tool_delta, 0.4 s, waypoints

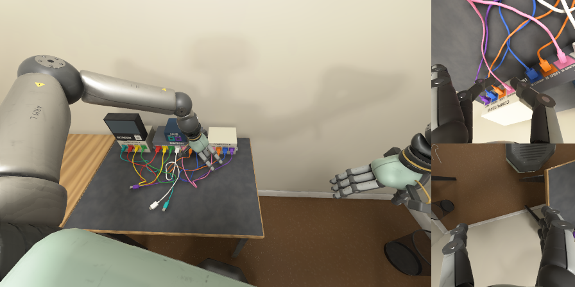R 413 425 194, 0 100 0, -97 0 26, 126, tips 0 -75 145, 23 74 147, 0 74 147, -23 74 147. L -60 601 471, 16 98 15, -68 0 74, 26, tips 0 22 145, 23 -98 133, 0 -21 147, -23 -102 130. Base. Camera 701, 0 75 67, 100 0 0

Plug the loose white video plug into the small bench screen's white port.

R500500500i500500500m500500500r500500500 L541497491512501553501t500500500i500496496m500500500r500500500 B500500500
